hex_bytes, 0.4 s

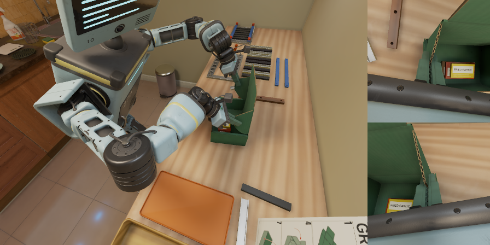R 176 520 449, 79 61 0, 1 0 -100, 2. L 224 504 679, 46 87 -17, -36 1 -93, 2. Base. Camera 677, -5 75 66, 100 7 0

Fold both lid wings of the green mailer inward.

7897728175C39949D1FF379389383993D986587FFF800800800
